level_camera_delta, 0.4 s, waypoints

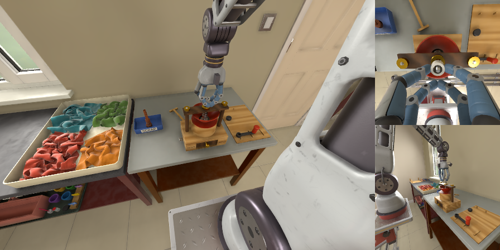R 86 322 434, 0 100 -1, 98 0 21, 22, tips 19 -18 146, 18 20 146, -18 6 145, -18 -5 145. Camera 583, 0 73 68, 100 0 0

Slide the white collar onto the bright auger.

R500513500500500500485t500512496i500483494m500487493r500513493
